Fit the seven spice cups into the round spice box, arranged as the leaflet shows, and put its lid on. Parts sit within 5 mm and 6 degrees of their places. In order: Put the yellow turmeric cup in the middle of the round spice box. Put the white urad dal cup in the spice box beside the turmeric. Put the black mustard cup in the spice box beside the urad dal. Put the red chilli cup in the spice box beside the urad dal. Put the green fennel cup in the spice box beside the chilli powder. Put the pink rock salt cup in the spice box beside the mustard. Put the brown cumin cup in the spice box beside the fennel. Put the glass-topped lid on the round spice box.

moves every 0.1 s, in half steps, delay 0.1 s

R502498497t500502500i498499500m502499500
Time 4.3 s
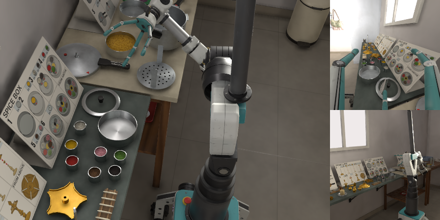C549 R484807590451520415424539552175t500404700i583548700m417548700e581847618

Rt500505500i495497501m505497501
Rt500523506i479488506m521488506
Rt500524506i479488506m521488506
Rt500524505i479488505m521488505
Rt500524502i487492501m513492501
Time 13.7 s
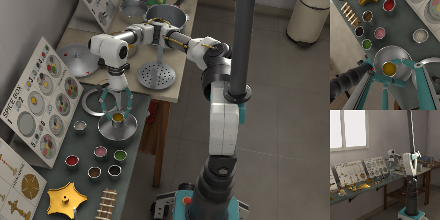C549 R482843532506596471477529593065t500553655i528516701m472517700e517809623

R501518498498500499500
R502538497
R502556497
R502556497498500499500
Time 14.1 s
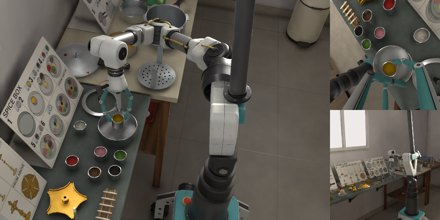C549 R482845532507595471477530593065t500553655i528516701m472517700e518810624

R502544497
R501530498
R501518498
R501510498
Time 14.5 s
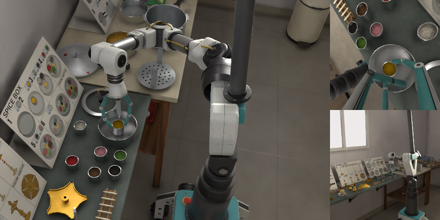C549 R482854532508595470477531592065t500553655i528516701m472517700e521813624

hold
hold
hold
Ri507504500m493504500
Ri509505500m491505500
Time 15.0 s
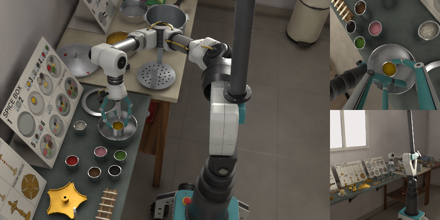C549 R482855532508595470477531592065t500553655i528515701m472517700e522814624

Ri510506500m490506500
Ri504502500m496502500
Ri498499499m502499499
Rm504497499
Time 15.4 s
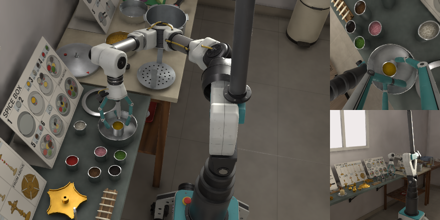C549 R482855532508595470477531592080t500553655i537521701m463522700e522814624

hold
hold
Ri499500500
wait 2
R501482498
R499466497502498501500
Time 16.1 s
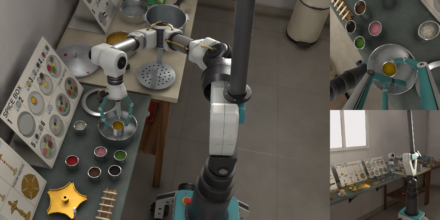C549 R482855532508595470477531592074t500553655i533519700m467519699e522814624

R490454494508488503500
R479458492516476505500e444470469
R461472490522466507500e430456461
R447486490524462510500e430444461
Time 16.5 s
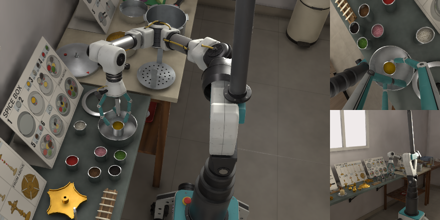C549 R481849532508596474471527592074t500553655i533519700m467519699e517811622

R440496490526460512500e435438464
R437500491525460513500e442436464
R437500491524460515500e450436466
R437500491521460516500e457436471
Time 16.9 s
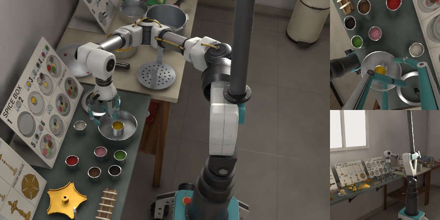C549 R471849532507599490450512586074t500553655i533519700m467519699e505801615

R438500494520462517500e463438472
R438502494519462519500e471452475
R438506497518460521500
R441510496517460522500
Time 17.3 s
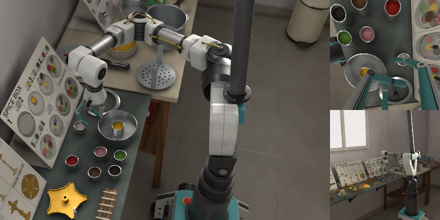C549 R459849532499600502431497573074t500553655i533519700m467519699e497791609

R450512497515462521500
R462510497513468520500
R478506498509478513500
hold
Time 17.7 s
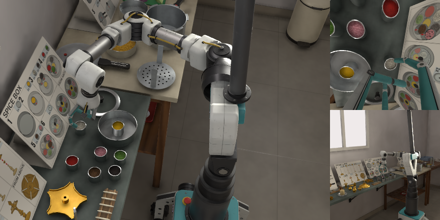C549 R449851532486599510418483555074t500553655i533519700m467519699e495788606

hold
hold
hold
R501512498
R499528497501500503500
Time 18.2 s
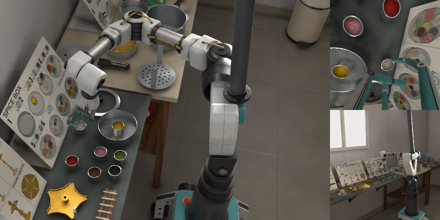C549 R448852532483598511416480551074t500553655i533519700m467519699e494788606

R499536497
R500532496
R502518497500500500500
hold
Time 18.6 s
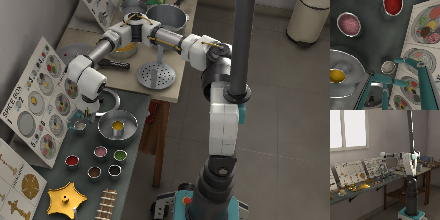C549 R447857532482598511416479551074t500553655i533519700m467519699e495790606

hold
hold
Ri492495500m508495500
hold
hold
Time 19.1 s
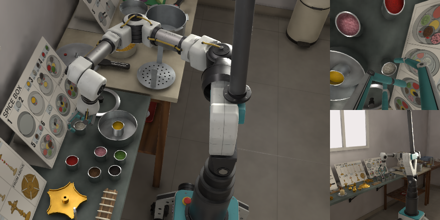C549 R447858532482598511416479551072t500553655i532518700m468518700e495791606

Ri494497500m507497500
Ri491497499m510496499
Ri488496498m512496499
Ri486496497m514496497
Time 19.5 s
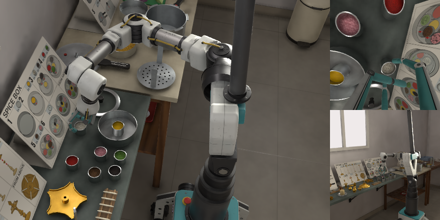C549 R447858532482598511416479551065t500553655i528515700m472515700e495791606

Ri485497497m515498497
Ri485498497m515499497
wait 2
R501476498
R501454498500498500500
R503438499500486500500
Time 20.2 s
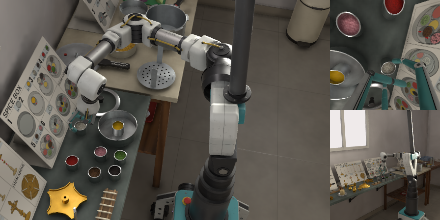C549 R447856532482598511416479551064t500553655i528515700m473515700e495791606

R506438502500472500500
R512442503500460500500
R521446504501456498500
R537460502501454498500
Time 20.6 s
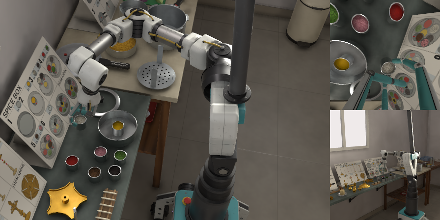C549 R448847532481598508409479537064t500553655i528515700m473515700e496786608

R549476500499454497500
R558490501499454497500
R561494501499454497500
R564498500501456498500
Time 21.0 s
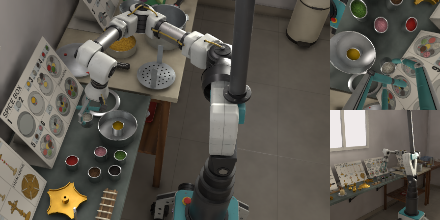C549 R456843532480598502403480511064t500553655i528515700m473515700e499784612

R562500499501456498500
R562502499501454498500
R559504500499454497500
R552506500501458498500
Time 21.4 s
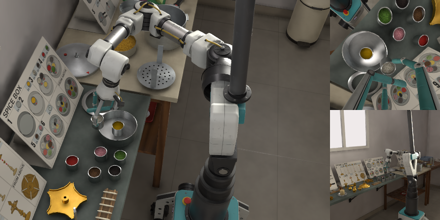C549 R466843532481598497403481485064t500553655i528515700m473515700e504784617

R540506499501464498500
R524502499501474498500
R513500499
hold
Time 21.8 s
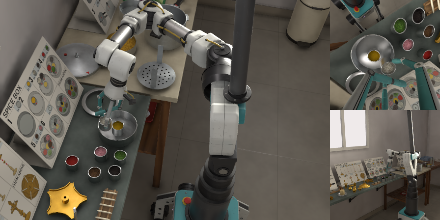C549 R472844532482598494408481466064t500553655i528515700m473515700e507785621

hold
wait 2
R501502498
R500506500499500497500
R500512500
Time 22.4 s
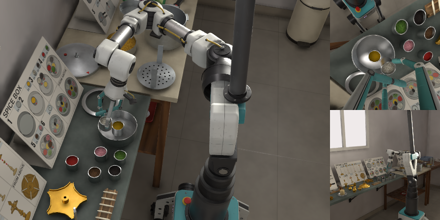C549 R473845532483598494408482465064t500553655i528515700m473515700e507785621

R500512500
R501512498499500502500
R501512498500500504500
R504512498
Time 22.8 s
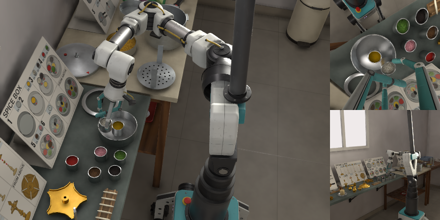C549 R472847532484598493408482465064t500553655i528515700m473515700e508787621

R504512498500500504500
R504512498
R504512498
R503512499499500502500
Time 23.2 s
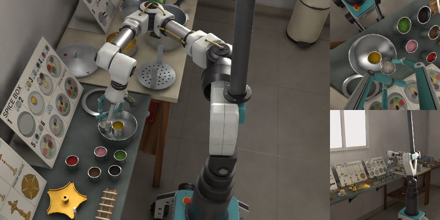C549 R473849532482598493408480465064t500553655i528515700m473515700e509788622

R501512498
R501512498
R501512498
R501514498
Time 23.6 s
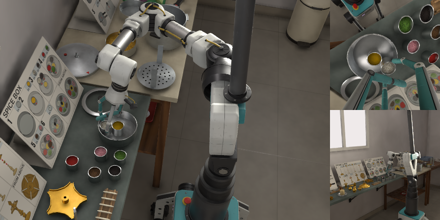C549 R473852532481598493408480465064t500553655i528515700m473515700e510789623

R503514499
R504512498
R502512497
R502512497
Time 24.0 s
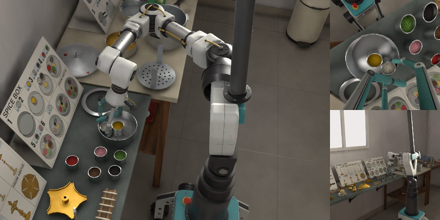C549 R473855533481598493408480465064t500553655i528515700m473515700e510790623

R501512498
R501508498
hold
hold
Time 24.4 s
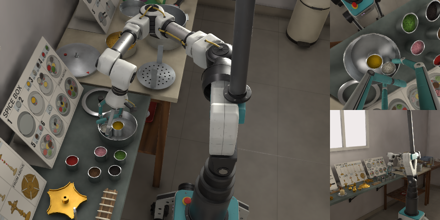C549 R473857533481598493408480465064t500553655i528515700m473515700e510791623

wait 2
Ri502501500m498501500
Ri504502500m496502500
Ri506503500m495503500
Ri504503500m496503500
Ri500501500m500501500
hold
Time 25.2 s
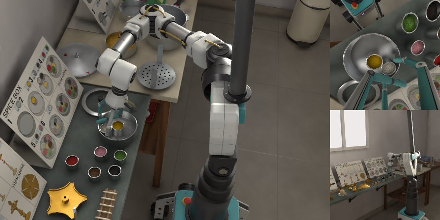C549 R473857533481598493408480465072t500553655i533517700m468517700e510792623

Ri498500499m502500499
Rm501500499
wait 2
R501480498
R503464495500502500500
R508456472500510500500
R518462445501520503500
